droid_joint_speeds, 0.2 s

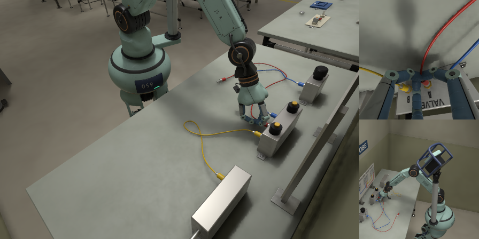R joints -22 37 96 -25 15 -13, 583 226 887, 43 10 -90, 47 82 32, 0, tips 0 0 132, 8 7 133, -11 0 132. Torso joints 269. Camera 940 -205 1430, -66 26 -71, 42 90 -6

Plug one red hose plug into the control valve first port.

[0.00, -0.01, 0.01, -0.01, 0.00, 0.01, 1.00, 0.000, -0.008, 0.006, 0.016, 0.009, 0.014, -0.017, 0.007, 0.012, 0.000]
